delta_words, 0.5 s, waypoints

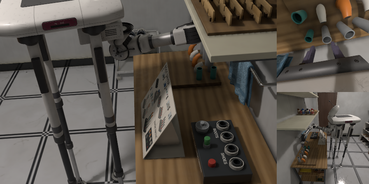R 379 918 1661, 23 97 0, -2 0 100, 53. Base. Camera 1091, -4 58 81, 100 7 0

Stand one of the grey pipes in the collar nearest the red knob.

R right 4 down 10 away 18 tipaway 0 B500500500
